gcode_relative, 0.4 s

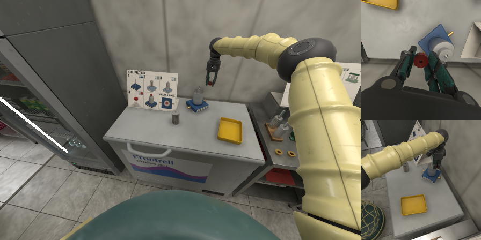R 972 5 238, 0 -2 -100, 18 98 -2, 30. Camera 129 19 656, 69 17 -70, 24 -97 0

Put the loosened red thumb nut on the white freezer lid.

G91 G1 X-2.4 Y-75.8 Z-68.3 A0.3 B-0.1 C-39.3 S20.4
